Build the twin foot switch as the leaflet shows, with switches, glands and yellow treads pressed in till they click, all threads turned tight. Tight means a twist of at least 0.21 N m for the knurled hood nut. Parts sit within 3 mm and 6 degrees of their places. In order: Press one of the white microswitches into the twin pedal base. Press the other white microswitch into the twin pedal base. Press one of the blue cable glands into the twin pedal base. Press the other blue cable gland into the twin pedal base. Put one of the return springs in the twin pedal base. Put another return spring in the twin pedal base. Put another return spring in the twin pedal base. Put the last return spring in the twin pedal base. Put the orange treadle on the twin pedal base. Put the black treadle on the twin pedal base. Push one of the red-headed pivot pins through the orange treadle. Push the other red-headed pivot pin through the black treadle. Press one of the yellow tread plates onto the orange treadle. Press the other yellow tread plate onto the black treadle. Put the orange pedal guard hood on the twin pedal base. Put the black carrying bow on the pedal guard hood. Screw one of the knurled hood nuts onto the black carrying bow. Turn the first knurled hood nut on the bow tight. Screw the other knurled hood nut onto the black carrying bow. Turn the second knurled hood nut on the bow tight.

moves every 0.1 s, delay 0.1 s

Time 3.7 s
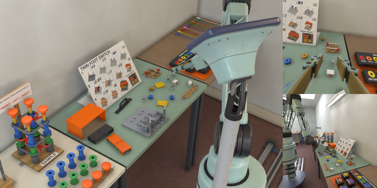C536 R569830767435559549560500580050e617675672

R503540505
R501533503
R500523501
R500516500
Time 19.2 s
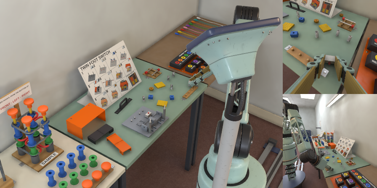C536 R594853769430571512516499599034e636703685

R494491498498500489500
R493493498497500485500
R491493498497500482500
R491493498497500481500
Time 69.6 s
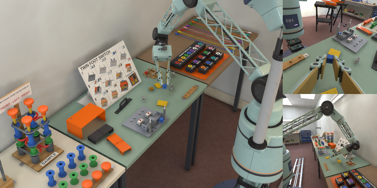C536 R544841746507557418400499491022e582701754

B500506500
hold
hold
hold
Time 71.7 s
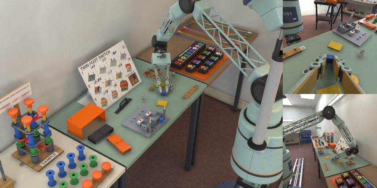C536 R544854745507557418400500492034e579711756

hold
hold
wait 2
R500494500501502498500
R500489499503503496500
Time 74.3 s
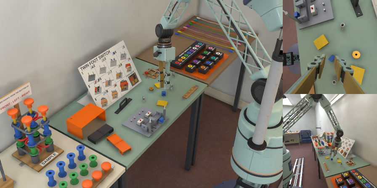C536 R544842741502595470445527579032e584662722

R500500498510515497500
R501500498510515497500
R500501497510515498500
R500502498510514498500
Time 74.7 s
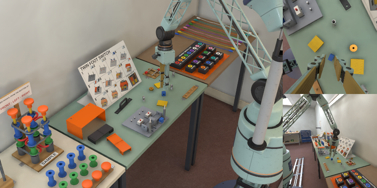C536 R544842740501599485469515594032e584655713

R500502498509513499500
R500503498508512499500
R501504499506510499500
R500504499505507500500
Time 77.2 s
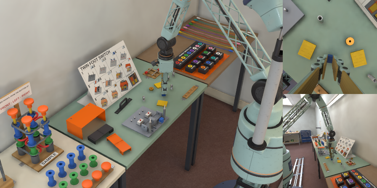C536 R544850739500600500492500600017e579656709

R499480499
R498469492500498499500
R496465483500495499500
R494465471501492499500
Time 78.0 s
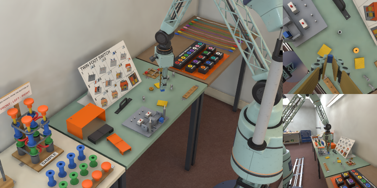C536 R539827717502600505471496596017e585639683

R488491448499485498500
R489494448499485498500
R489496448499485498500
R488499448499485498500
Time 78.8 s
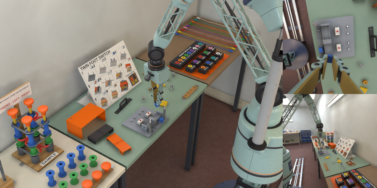C536 R530825673506599510432496573017e577636653

R490518452498486497500
R491523460498489498500
R493527468498491499500
R495528480498494500500
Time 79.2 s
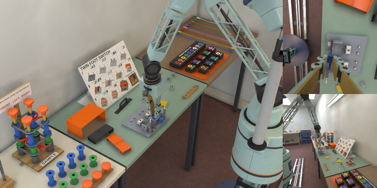C536 R526832657508599512421499561017e569640643

R498526491
R500520498
R500514500
hold
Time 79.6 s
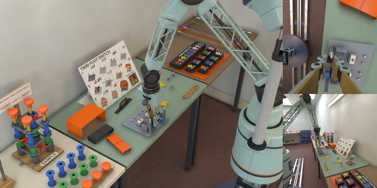C536 R525843653508599510419500559017e560648641

R500502500
hold
hold
R500503500
R500505500
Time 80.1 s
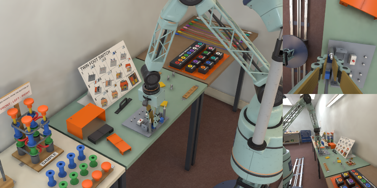C536 R525843653507599510419500559017e559649641

R500505499
R499502498
R499502498498499501500
R500504500496499502500
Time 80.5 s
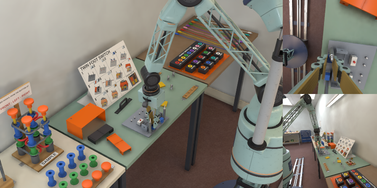C536 R525845653507599510419500558017e558650641

R502505502494500504500
R502505503494500504500
R501504503496500503500
R501503502497500502500
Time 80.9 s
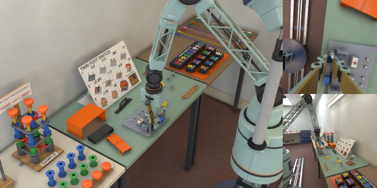C536 R526847654502600503418500558017e558649646

hold
hold
hold
R500504500
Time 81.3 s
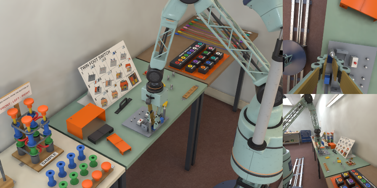C536 R526847654501600500418500558017e559649649

R500507500
R500510501
R501512501
R500514500
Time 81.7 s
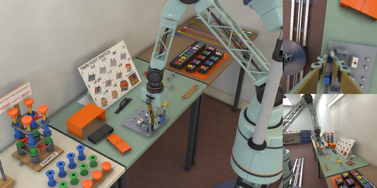C536 R526847654500600500418500558017e559650649

R500516500
hold
hold
R500511500
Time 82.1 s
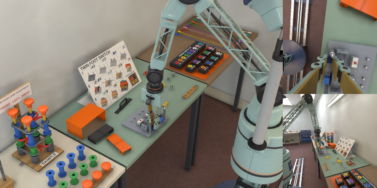C536 R526848654500600501418500558017e558650648

R501506500
R501502500
R500498500
R500497500
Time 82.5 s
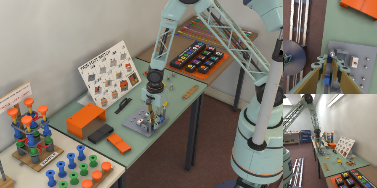C536 R526848654500600501418500558017e559650649

hold
hold
R501497500500500500510
R501497500499501500505
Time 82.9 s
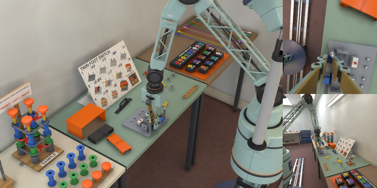C536 R526848654500600501418500558017e559650649

hold
hold
hold
hold
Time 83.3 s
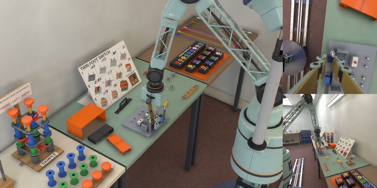C536 R526847654500600500419500558022e559649649

hold
R500489502
R501478505500499500508
R504467512
R506463522500498500500
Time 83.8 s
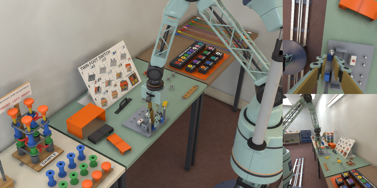C536 R526842655500600500418500558022e563646649

R511463533500497500500
R514467542500497500500
R515475548500497499500
R515480550501497499500
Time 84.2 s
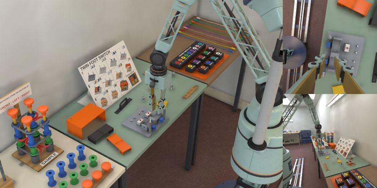C536 R530827668499600500416499555030e579635655

R515485552501496499500
R517488553502496499500
R517492555502496499500
R518495554502496499500
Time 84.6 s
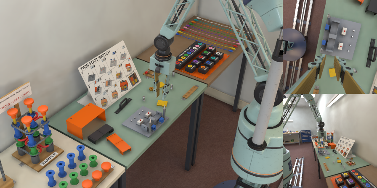C536 R538819692499600499413500549030e591631670

R517499555502496499500
R517502556502496499500
R518505555502496498500
R518508555502496499500
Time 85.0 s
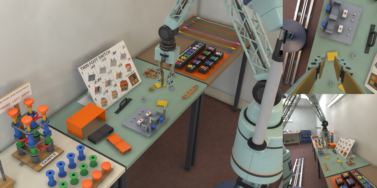C536 R545818715499600498410500544030e596633684

R517512554502496499500
R517515554503496499500
R516521551503497499500
R515525548502497499500
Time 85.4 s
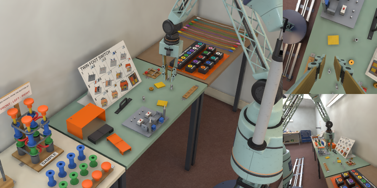C536 R551822735500600498408500539030e597637695

R513530541502497499500
R510532533
R507532522503499500500
R504528513
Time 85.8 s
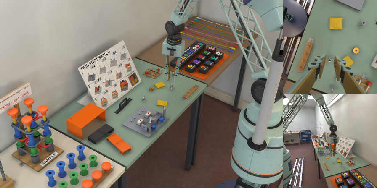C536 R557835754500600498406501535030e595649713

R503522506502499500500
R501515502
hold
R500502500
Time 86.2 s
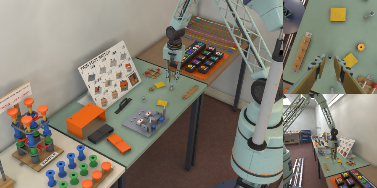C536 R558844756500600499406500534030e592653717

hold
hold
R500506500501498500500
R500512500501496500500
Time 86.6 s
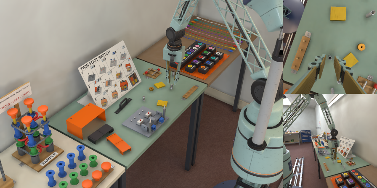C536 R558844756500600500406500534030e592653717

R500516500500495500500
R501514500500496500500
R500510500500497500500
R500506500
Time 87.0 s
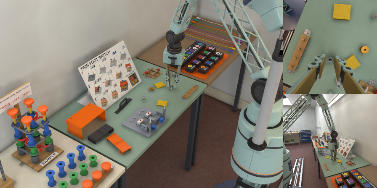C536 R558849756500600500404500528030e589657720

R500503500
hold
hold
R500500500500500500482
hold
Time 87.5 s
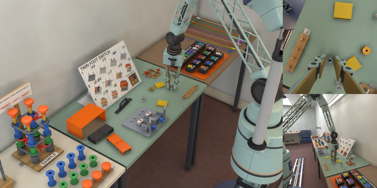C536 R558851756500600500404500527030e588658721

hold
hold
hold
hold
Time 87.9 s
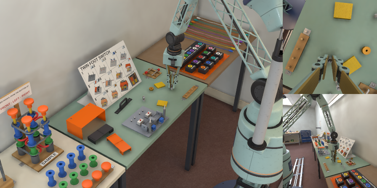C536 R558851756500600500404500527014e588658721

R500500500500500500497
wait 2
R498491497
R495483493500499500500
R488477483500498500500
R480477475500498500500
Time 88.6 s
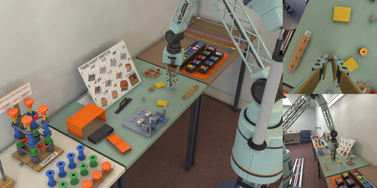C536 R555845753500600500403500526014e589654716

R474480466500497500500
R471483462500497500500
R469489459499497500500
R468491458499497500500
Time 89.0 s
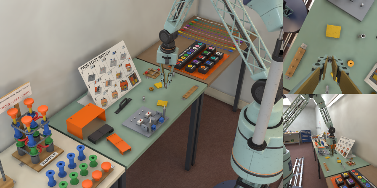C536 R544838737500600502402500522014e584648702

R469494458499496500500
R469497458499496501500
R468499459498497501500
R468500458498497501500
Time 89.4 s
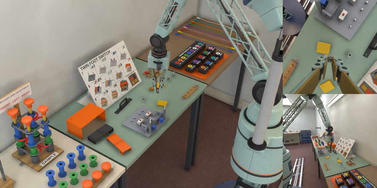C536 R532836722501600502401500517014e578647692

R468503459498497501500
R470505459499497501500
R472508464499497501500
R476510468498497501500
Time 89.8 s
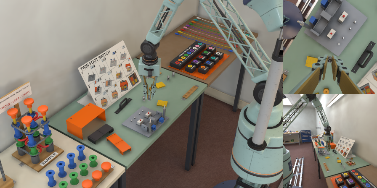C536 R517838703501600503401501512014e568649677

R481512476498498501500
R487513482498499501500
R492512490
R496510496499499501500
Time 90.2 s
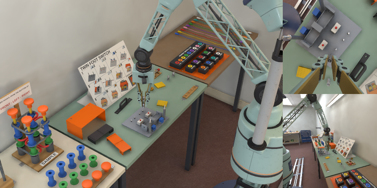C536 R511843694501600501401501510014e561653674

hold
hold
R500500500
hold
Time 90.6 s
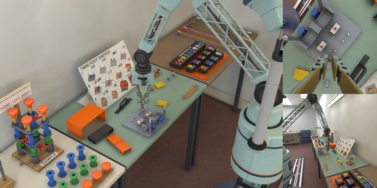C536 R511844694500600501400500509014e560654674

hold
hold
R500502500500500501500
R500504500
R500507500
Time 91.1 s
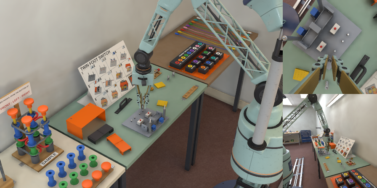C536 R511845694500600501400499509014e560654674

R500508500
R500508500
R500506500
R500504500
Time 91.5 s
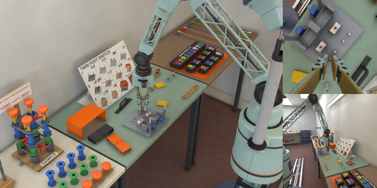C536 R511848694500600501400500509014e558657675

R500502500
R500501500
hold
hold
R500501500500500500512
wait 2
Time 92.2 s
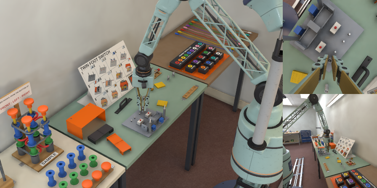C536 R511849694500600501400500509015e558657675

hold
hold
hold
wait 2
R500491500
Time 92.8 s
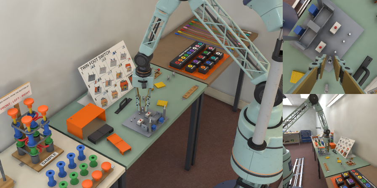C536 R511849694500600501400500509026e557657675

R501483502500500500503
R505479509500501500500
R509482519
R516485531499502500500
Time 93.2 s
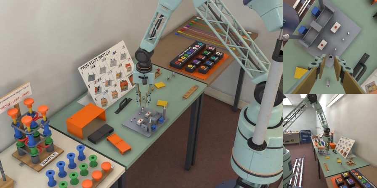C536 R512842697499600501401499510029e562653675

R521486539500503500500
R524490546500504499500
R525492547500504499500
R526494549500504499500
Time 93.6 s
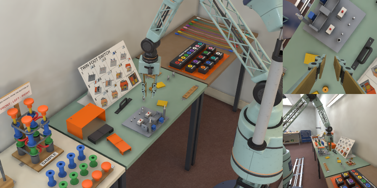C536 R521837714499600500401499515029e571649684

R526495549501503499500
R525497549502503499500
R525498549502504499500
R525499549501504499500
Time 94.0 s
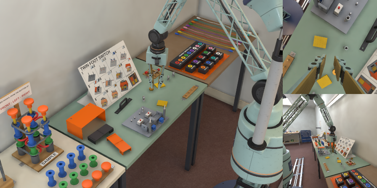C536 R533835737499600499402499520029e582649700

R525500549501504499500
R525501549502504499500
R526501548502503499500
R525503550502503499500
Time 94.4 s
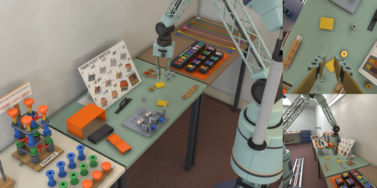C536 R544835758499600499403500525029e589651712

R525504549502504499500
R525506548502504499500
R525506547502503499500
R522509544502503500500
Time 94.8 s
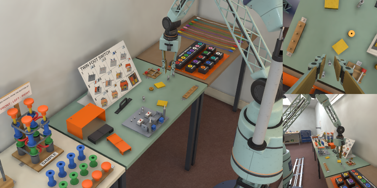C536 R554836776500600499405500530029e595655722

R520510539502503500500
R516511531502502499500
R511512523502502499500
R506512514
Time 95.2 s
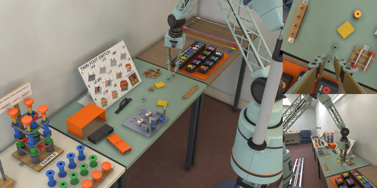C536 R562841792500600499406500534029e600662734

R503509507
R501506502
hold
hold
